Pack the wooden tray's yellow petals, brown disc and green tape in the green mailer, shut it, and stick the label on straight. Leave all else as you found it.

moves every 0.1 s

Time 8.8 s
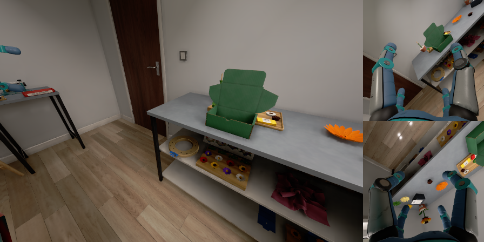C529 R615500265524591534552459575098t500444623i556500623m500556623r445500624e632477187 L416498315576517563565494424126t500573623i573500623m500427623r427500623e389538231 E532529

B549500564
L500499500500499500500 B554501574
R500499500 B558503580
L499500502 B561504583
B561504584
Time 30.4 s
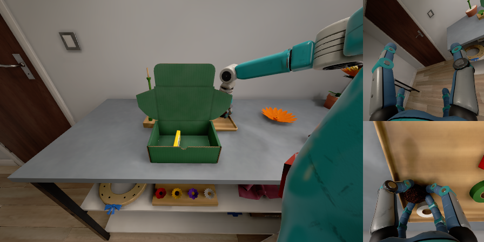C534 R553583391500599514431490571033t500466623i515500623m500513624r465500623e594503330 L393497169458518589590494543126t500573623i573500623m500427623r427500623e468536121 E456534

Ri494500500m500494500
Ri494500500m500493500
Ri494500499m500493499
Ri494500500m500494499
Ri494500500m500498499
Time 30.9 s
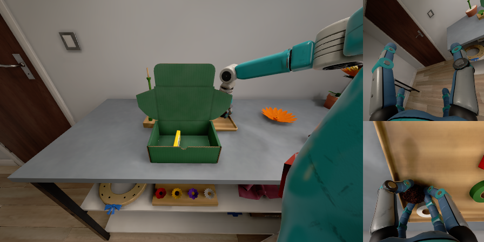C534 R553583391500599514431490571027t500466623i509500624m500507625r466500623e594503330 L393497169458518589590494543126t500573623i573500623m500427623r427500623e468536121 E456534

Ri494500500
Rt500502500i495500497m500493496r505500499
Rt500506499i490500493m500487493r510500497
Rt500510498i486500490m500483490r515500496
Rr512500497
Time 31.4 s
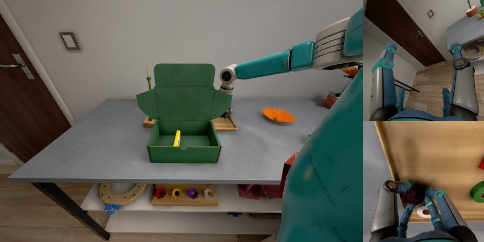C534 R553583390500599514431490571024t500468623i507500623m500505624r470500622e594503330 L393497169458518589590494543126t500573623i573500623m500427623r427500623e468536121 E456534

Rm500484491
R500499500
R500493500
R500483500t500509497r510499497
R500471499501500501500
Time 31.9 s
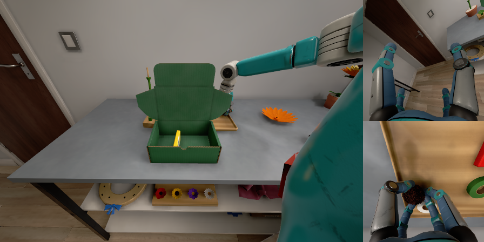C534 R553579390500599514431489571023t500468623i507500623m500505624r471500622e595501330 L393496169458518589590494543126t500573623i573500623m500427623r427500623e468536121 E456534

R502462496503500501500e518472500
R505455490507500501500t500507498i488500493m500486492r507499498
R510457479509501500500t500506499i490500495m500488494r505499499
R514471465510501500500r505499499
R517488455508500500500i490500494m500488493r506499499
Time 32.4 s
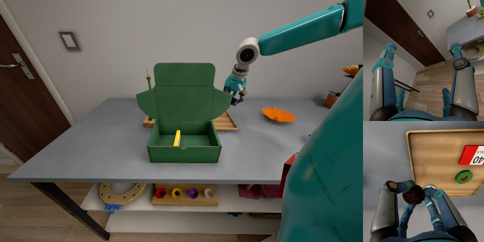C534 R557559379499596529431478569024t500468623i507500624m500505624r470500623e610480326 L393496169458518589590494543126t500573623i573500623m500427623r427500623e467536121 E456534

R517501451504500500500t500506498r506498499
R515507450501500499500r506498499
R514508449499500499500r506498498
R511505448498500499500r506498498
R505500448497500499500r506498498
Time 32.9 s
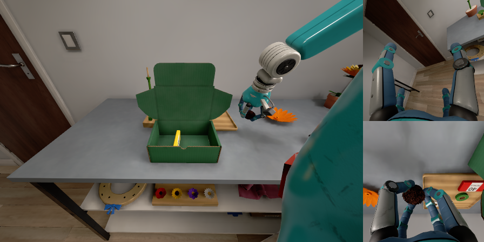C534 R564563351501595530430479569024t500468623i507500623m500505624r470500622e615463320 L393496169458518589590494543126t500573623i573500623m500427623r427500623e467536121 E456534

R496496451497500500500r506498498
R482491457498500502500r506498498
R469487465498500504500r506498499
R459485476498500505500r505497499
R453485486498500504500r505497499
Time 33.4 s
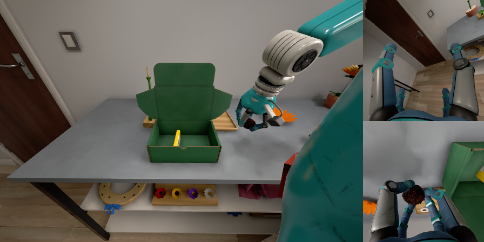C534 R552558332496596527432478569024t500468623i507500623m500505624r470500623e616469320 L393496169458518589590494543126t500573623i573500623m500427623r427500623e467536121 E456534

R449487493497499503500r506497498
R448489498495499502500r506497498
R447492501494500499500r506497499
R449497502494500497500t500507498r505497499
R455506504495500496500r505497499
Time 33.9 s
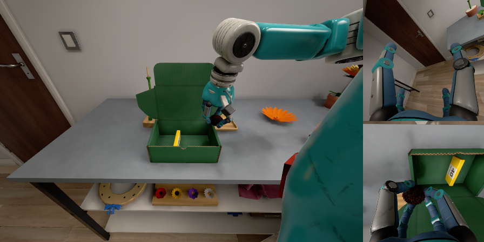C534 R521554331496598517431485571024t500468623i507500623m500505624r470500623e598499329 L393496168458518589590494543126t500573623i573500623m500427623r427500623e468536121 E456534

R464513503496500496500r505497499
R479513502498500497500r505497499
R490510501r505497499
Rr505497499
Rr505497499
